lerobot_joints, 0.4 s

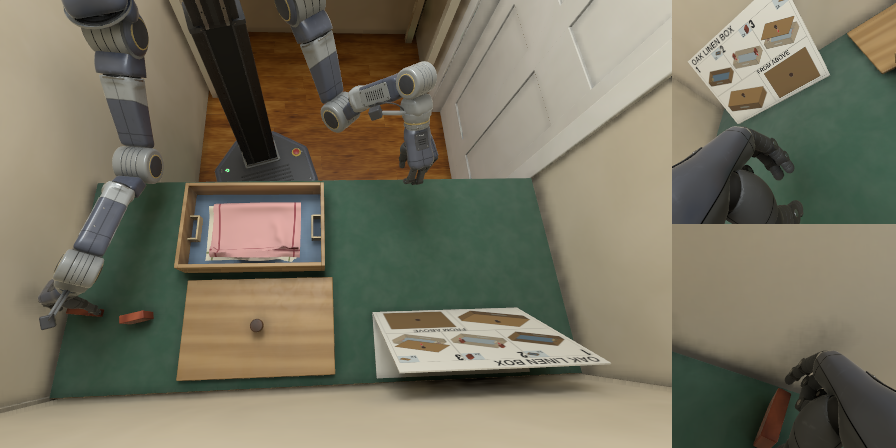R joints 23 50 0 52 -38 -86 94, 577 -540 864, 28 -13 -95, -40 -92 0, 55, tips 15 -1 124, 15 94 125, 6 44 74, -10 40 66, -21 39 59. L joints 21 41 10 100 12 -107 -24, 508 369 973, 0 0 -100, -100 0 0, 30, tips 15 -24 124, 24 -69 126, 6 -69 125, -10 -40 66, -21 -39 59. Torso joints 560. Base. Camera 831 24 1735, -30 15 -94, 32 95 5
{"right_j1.pos": 22.6, "right_j2.pos": 50.4, "right_j3.pos": -0.1, "right_j4.pos": 52.0, "right_j5.pos": -37.5, "right_j6.pos": -86.2, "right_j7.pos": 94.3, "right_grip.pos": 57, "right_thumb_x.pos": 15.2, "right_thumb_y.pos": -0.7, "right_thumb_z.pos": 124.4, "right_index_x.pos": 14.9, "right_index_y.pos": 94.1, "right_index_z.pos": 125.3, "right_middle_x.pos": 6.2, "right_middle_y.pos": 43.7, "right_middle_z.pos": 74.5, "right_ring_x.pos": -9.8, "right_ring_y.pos": 40.1, "right_ring_z.pos": 65.8, "right_little_x.pos": -21.4, "right_little_y.pos": 39.1, "right_little_z.pos": 59.4, "left_j1.pos": 21.4, "left_j2.pos": 40.6, "left_j3.pos": 10.4, "left_j4.pos": 99.7, "left_j5.pos": 12.1, "left_j6.pos": -106.9, "left_j7.pos": -24.2, "left_grip.pos": 32, "left_thumb_x.pos": 15.0, "left_thumb_y.pos": -24.0, "left_thumb_z.pos": 124.4, "left_index_x.pos": 23.7, "left_index_y.pos": -69.3, "left_index_z.pos": 125.8, "left_middle_x.pos": 6.2, "left_middle_y.pos": -69.4, "left_middle_z.pos": 125.5, "left_ring_x.pos": -9.6, "left_ring_y.pos": -40.1, "left_ring_z.pos": 65.9, "left_little_x.pos": -21.5, "left_little_y.pos": -39.1, "left_little_z.pos": 59.5, "t1.pos": 560.4, "forward.pos": 0.0, "left.pos": 0.0, "turn_left.pos": 0.0}

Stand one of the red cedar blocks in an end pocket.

{"right_j1.pos": 22.6, "right_j2.pos": 49.4, "right_j3.pos": 0.0, "right_j4.pos": 50.6, "right_j5.pos": -37.6, "right_j6.pos": -84.2, "right_j7.pos": 95.8, "right_grip.pos": 57, "right_thumb_x.pos": 15.2, "right_thumb_y.pos": -1.1, "right_thumb_z.pos": 124.6, "right_index_x.pos": 15.0, "right_index_y.pos": 93.9, "right_index_z.pos": 125.5, "right_middle_x.pos": 6.2, "right_middle_y.pos": 43.7, "right_middle_z.pos": 74.6, "right_ring_x.pos": -9.8, "right_ring_y.pos": 40.1, "right_ring_z.pos": 66.6, "right_little_x.pos": -21.2, "right_little_y.pos": 39.1, "right_little_z.pos": 59.5, "left_j1.pos": 21.4, "left_j2.pos": 40.6, "left_j3.pos": 10.4, "left_j4.pos": 99.7, "left_j5.pos": 12.1, "left_j6.pos": -106.9, "left_j7.pos": -24.2, "left_grip.pos": 32, "left_thumb_x.pos": 15.3, "left_thumb_y.pos": -24.0, "left_thumb_z.pos": 124.0, "left_index_x.pos": 23.6, "left_index_y.pos": -69.6, "left_index_z.pos": 126.2, "left_middle_x.pos": 5.9, "left_middle_y.pos": -69.3, "left_middle_z.pos": 125.2, "left_ring_x.pos": -9.7, "left_ring_y.pos": -40.5, "left_ring_z.pos": 65.6, "left_little_x.pos": -21.0, "left_little_y.pos": -39.1, "left_little_z.pos": 59.2, "t1.pos": 560.4, "forward.pos": 0.0, "left.pos": 0.2, "turn_left.pos": 0.0}
